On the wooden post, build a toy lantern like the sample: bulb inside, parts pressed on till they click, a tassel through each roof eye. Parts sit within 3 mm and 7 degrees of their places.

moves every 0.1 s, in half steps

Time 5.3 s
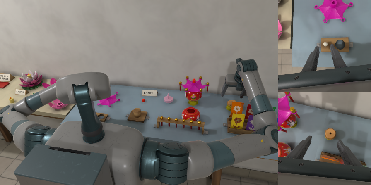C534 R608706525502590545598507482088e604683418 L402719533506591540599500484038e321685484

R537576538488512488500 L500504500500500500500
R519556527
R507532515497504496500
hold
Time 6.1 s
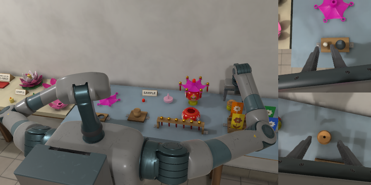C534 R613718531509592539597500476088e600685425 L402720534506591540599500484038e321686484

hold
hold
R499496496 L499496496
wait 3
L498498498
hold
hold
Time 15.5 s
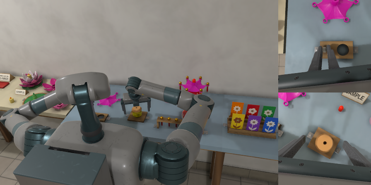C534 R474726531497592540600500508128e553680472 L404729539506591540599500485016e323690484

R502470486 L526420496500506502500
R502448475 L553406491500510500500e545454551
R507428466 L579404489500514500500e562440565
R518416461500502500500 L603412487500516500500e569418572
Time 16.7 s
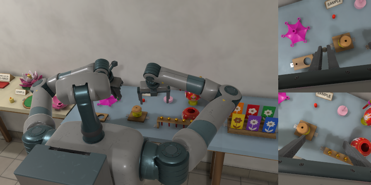C534 R503701516502591541600500495128e578662458 L453701534516592537591500459016e362666510

R636502465502518500500 L633522482500516498500
R636514467502518500500 L607536484500514500500
R634522467500516498500 L579542487
R631532472500516498500 L543538493
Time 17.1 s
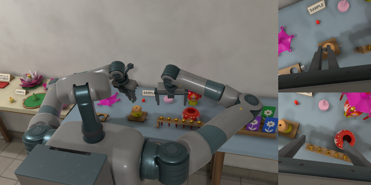C534 R526702511506591541599501485128e592664442 L472706531519592535587501451016e378668514

R624540475500514498500e566520400 L519530495502502498500
R610548481502512500500
R593552488502510500500
R562550498
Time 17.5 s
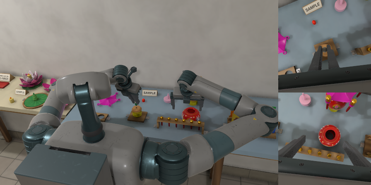C534 R545710508509591541598501479128e602668427 L475710531520591536587500451016e380671514

R535540504
R513524506
hold
hold
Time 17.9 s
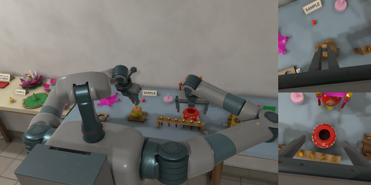C534 R549715508509591541597500477128e604670423 L475710531520591535587500451016e380671514

L498498498
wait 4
R494496501
R492496501
L496498499
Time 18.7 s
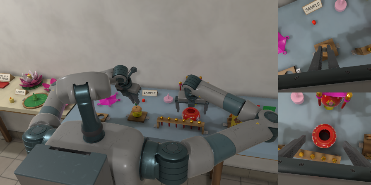C534 R549715509509591541597500477128e603670424 L475710531520591535587500451016e380671514

hold
hold
hold
R500506502 L502506498
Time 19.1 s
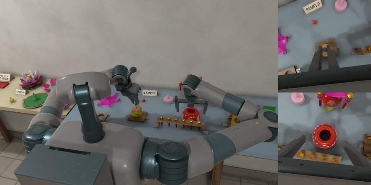C534 R549715509509591541597500477128e603670424 L474710531520591535587500451016e379671514

R501518508 L502514498
R503540518 L502522498
R506558525 L500526498
R507568529 L500532498498500500500
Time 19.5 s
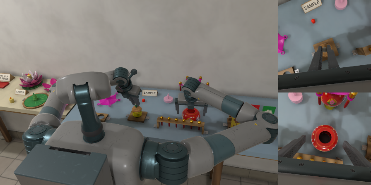C534 R549722512509591541597500477128e603673425 L475714531520591535587500451016e380673513

R507564527500500498500 L498536498
R504552522 L498536498496500503500
R503538518 L497540496
L497542496
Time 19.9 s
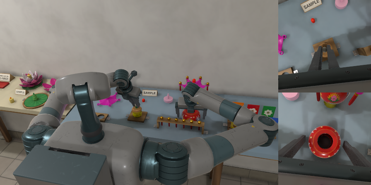C534 R550730515510591541597500477128e601678426 L475716531520591536587500451016e379674513

R501512508 L498540498
L498530498
L498516498496502503500
L498500498498502500500
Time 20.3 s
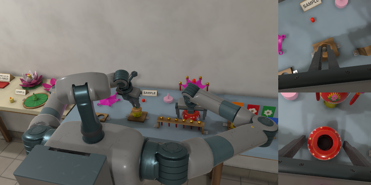C534 R550732516510591541597500477128e601679426 L475717531520591535587500451016e379675513

L498486498
L498476498500500500500
L498470498
hold
